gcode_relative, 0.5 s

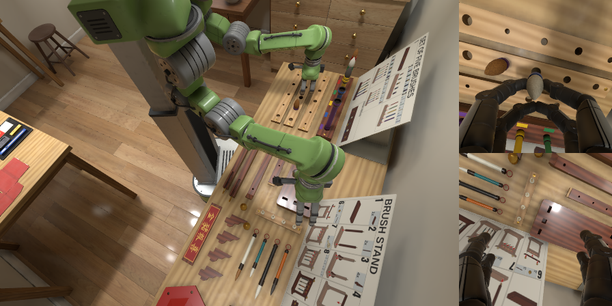R 383 -446 178, 0 0 -100, 0 100 0, 126, tips 18 -74 147, 18 74 147, -18 74 147, -18 -74 147. L 459 91 60, 1 1 -100, 18 98 1, 15, tips 18 14 145, 18 -17 146, -18 -4 141, -18 5 141. Base. Camera 279 -664 866, -16 47 -87, 99 7 -15

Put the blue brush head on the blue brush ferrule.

T2 G91 G1 X16.7 Y-18.2 Z98.4 A-0.1 B0.0 C-1.4 S0.2
